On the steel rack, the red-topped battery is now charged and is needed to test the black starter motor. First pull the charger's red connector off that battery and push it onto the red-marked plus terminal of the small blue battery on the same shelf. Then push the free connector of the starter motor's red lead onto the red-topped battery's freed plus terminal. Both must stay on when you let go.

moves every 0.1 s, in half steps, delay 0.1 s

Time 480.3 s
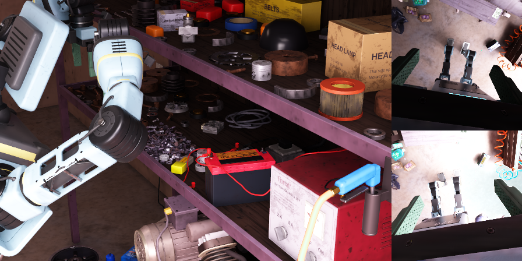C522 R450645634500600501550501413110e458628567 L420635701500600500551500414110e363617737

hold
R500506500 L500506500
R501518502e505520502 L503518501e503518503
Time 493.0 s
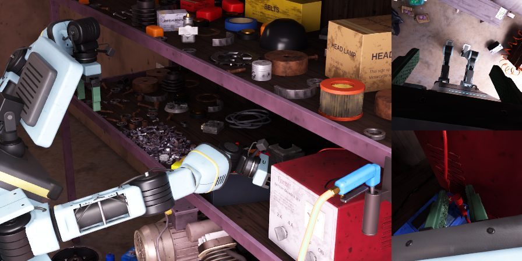C522 R572707662594533486485502401028e471686611 L421661702500600499551499414110e367643742

R492478501
R488474503
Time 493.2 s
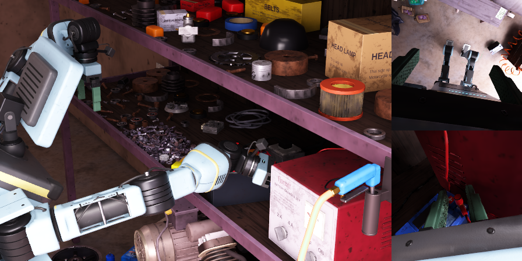C522 R572705662594533487485502401028e471685610 L421661702500600499551499414110e367643742

R477476507500498504500
R460480512499492507500
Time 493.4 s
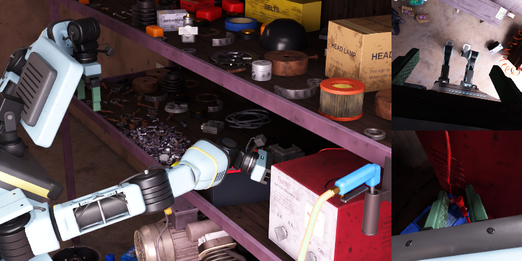C522 R571703663594533487485502401028e471684610 L421661702500600499551499414110e367643742

R440486518498488512500
R422488526497484514500
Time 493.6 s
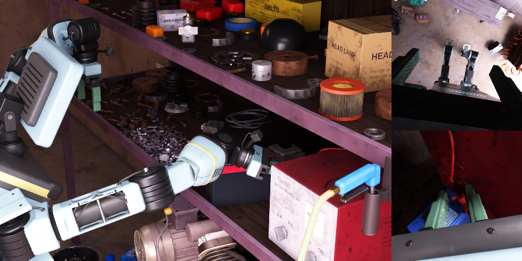C522 R566700664593535489488501401028e472681606 L421661702500600499551499414110e367643742

R410490533498482516500
R403490538497480519500
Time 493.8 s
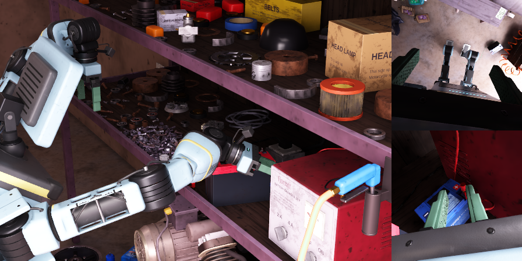C522 R558699667592539494494500400028e472677601 L421661702500600499551499414110e367643742

R402490540497480519500
R400490541496482517500
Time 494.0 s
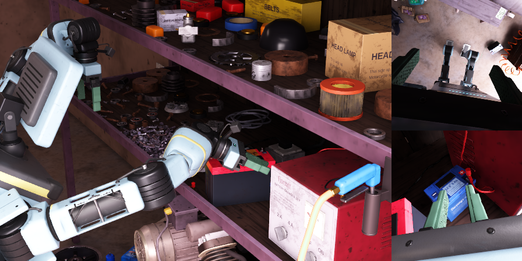C522 R547698671589545501502498400028e472674598 L421661702500600499551499414110e367643742

R401492543496482517500
R402490545496482517500
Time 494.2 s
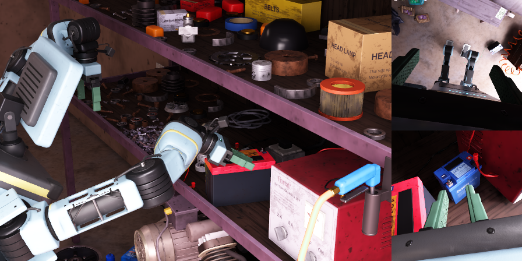C522 R536696675586551506509497400028e472671597 L421661702500600499551499414110e367643742

R402496547496482517500
R404500550498482516500
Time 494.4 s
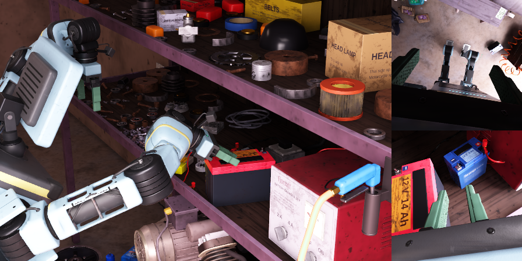C522 R525695680582556511516497401028e471669597 L421661702500600499551499414110e367643742

R408512555499482518500
R415526561496482517500
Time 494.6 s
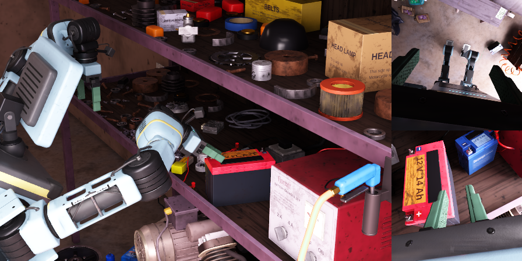C522 R515695685578560517523497403028e470667599 L421661702500600499551499414110e367643742

R428542567496484517500
R443556571497484514500
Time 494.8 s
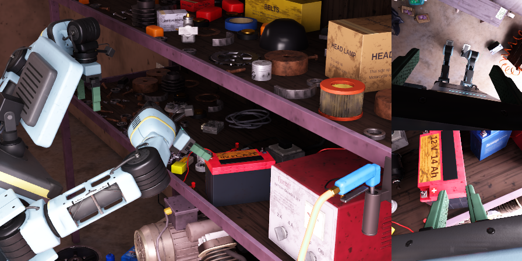C522 R505698692573566521530497405028e469667603 L421661702500600499551499414110e367643742

R457568570498486512500
R469574567498488512500
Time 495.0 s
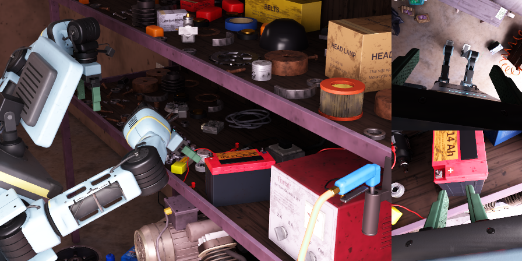C522 R498704699567570524536498407028e468670609 L421661702500600499551499414110e367643742

R481570558499490509500
R489562546499490507500
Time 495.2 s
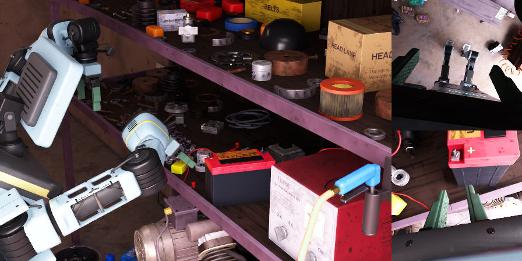C522 R495712707563573526540499408028e466674615 L421661702500600499551499414110e367643742

R497548534500494504500
R503536523501496502500
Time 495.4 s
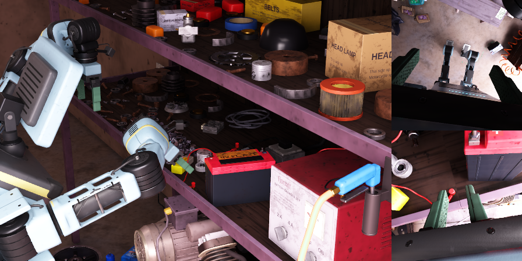C522 R493719712560575528543499410028e466678620 L421661702500600499551499414110e367643742

R505526513501498502500
R505518507
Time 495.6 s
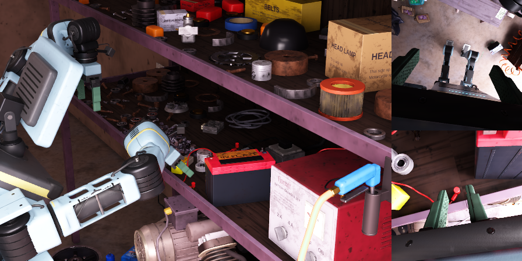C522 R493723715559575529544500410028e465681622 L421661702500600499551499414110e367643742

R504510505
hold
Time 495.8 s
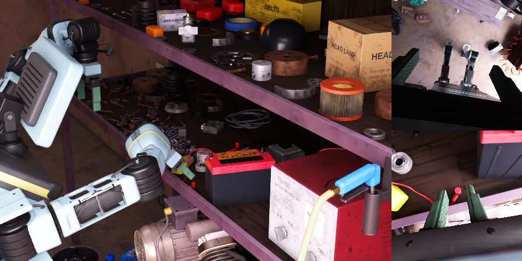C522 R494725716559576529544500410028e465682623 L421661702500600499551499414110e367643742

hold
hold
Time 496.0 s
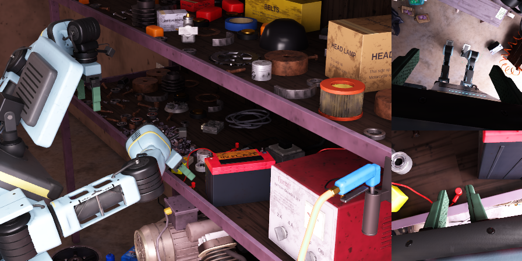C522 R494726716559576529545500410028e465682623 L421661702500600499551499414110e367643742

R504506500
R508516503
R511526506
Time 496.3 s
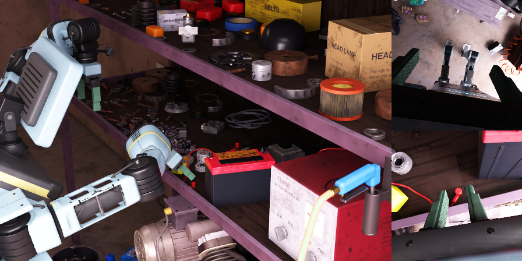C522 R495727716559576529545500410028e465683623 L421661702500600499551499414110e367643742

R514530507
R511526506
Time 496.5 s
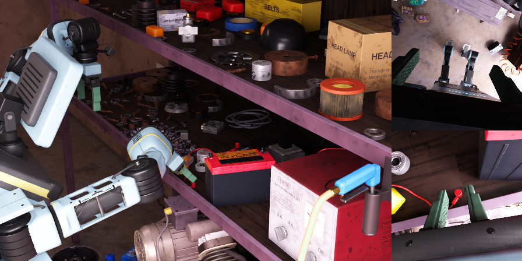C522 R496729717559576529544500410028e465684624 L421661702500600499551499414110e367643742

R508520503
R503514501
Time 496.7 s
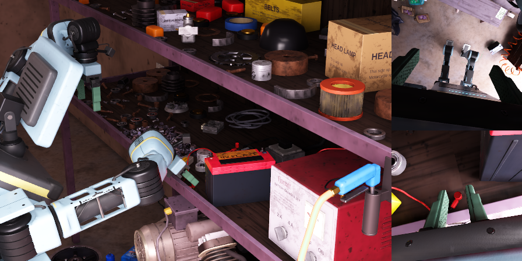C522 R497732717559576529544500410028e465686624 L421661702500600499551499414110e367643742

R503510501
hold
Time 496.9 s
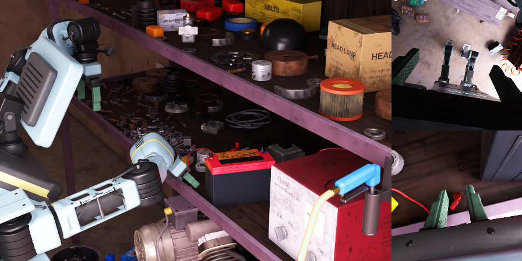C522 R498734717559576529544500410028e465687625 L421661702500600499551499414110e367643742

hold
R500500500500500500472
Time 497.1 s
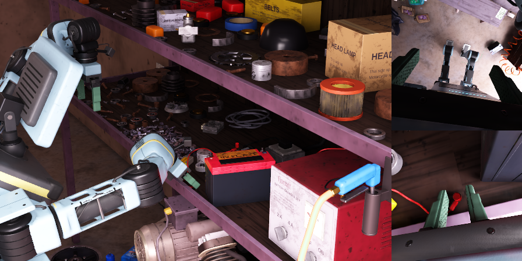C522 R498734718559576529545500410028e465687625 L421661702500600499551499414110e367643742

hold
hold
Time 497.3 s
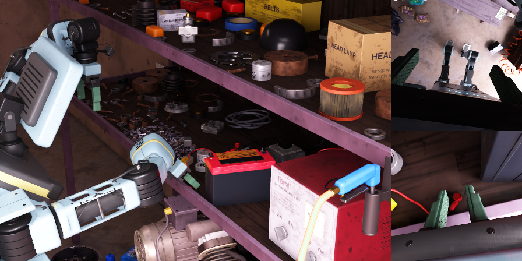C522 R498734718559576529545500410028e465687625 L421661702500600499551499414110e367643742

hold
hold
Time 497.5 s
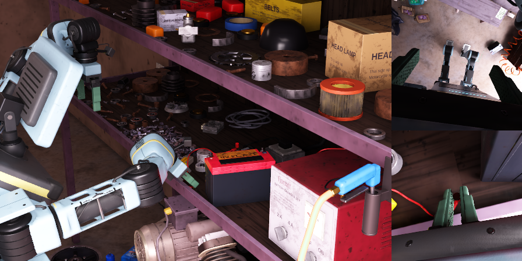C522 R498734718559576529545500410011e465687625 L421661702500600499551499414110e367643742

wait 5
R499492498
R497482499
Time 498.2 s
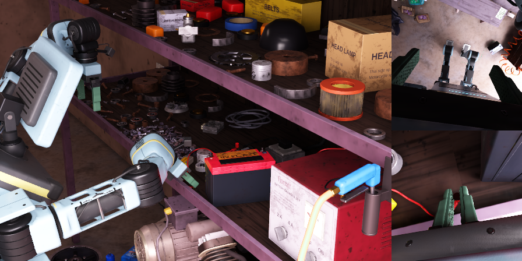C522 R498734718559576529545500410011e465687625 L421661702500600499551499414110e367643742

R495464498500498500500
R491448493500496500500
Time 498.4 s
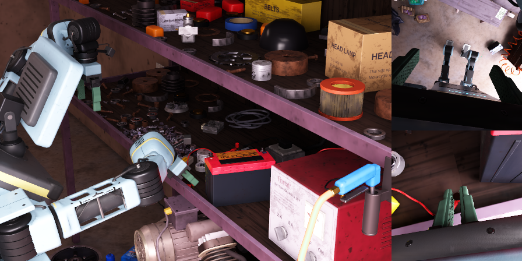C522 R498732717559576529545500410011e465686624 L421661702500600499551499414110e367643742

R483428485500494500500
R476416479500494500500
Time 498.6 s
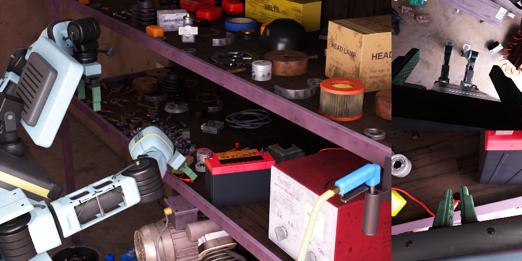C522 R496725716558575530546500411011e465684623 L421661702500600499551499414110e367643742

R480414478500490500500
R489420479498488501500
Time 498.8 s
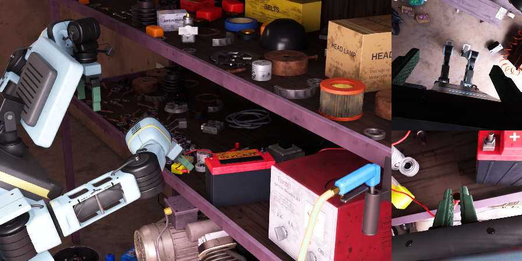C522 R493715714557575532549500413011e465678620 L421661702500600499551499414110e367643742

R508438482498488501500
R526454489500486500500
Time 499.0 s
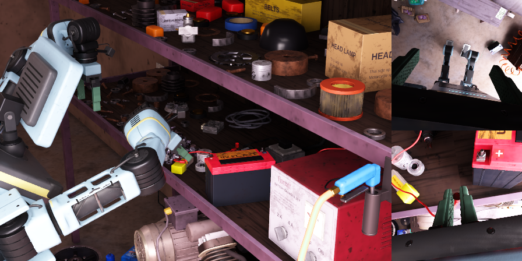C522 R493707712556576534553499415011e466674617 L421661702500600499551499414110e367643742

R547462494501486502500
R560464494501486502500
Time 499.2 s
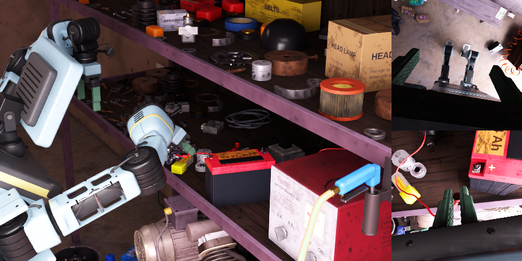C522 R497702711554576538558500418011e466672614 L421661702500600499551499414110e367643742

R555462497502488499500
R542462496501492497500
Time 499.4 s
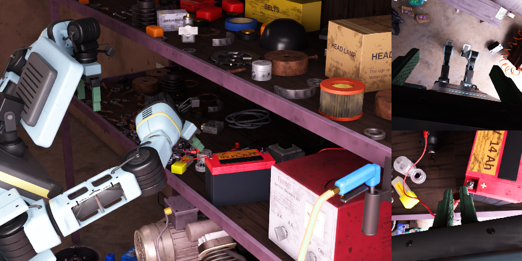C522 R504698710551576540562500421011e467672613 L421661702500600499551499414110e367643742

R529466497499494498500
R523478497
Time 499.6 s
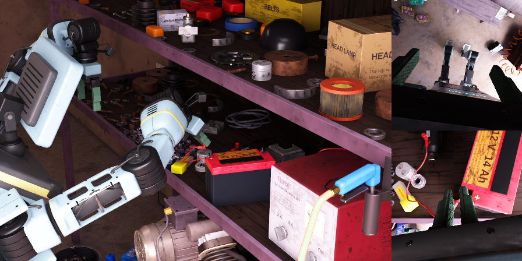C522 R508693710550576542565500424011e466671613 L421661702500600499551499414110e367643742

R514500497
R504516498
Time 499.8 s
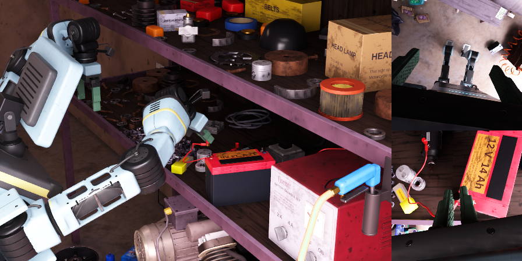C522 R510692709550576542565500424011e466671613 L421661702500600499551499414110e367643742

R500518500
R500512500
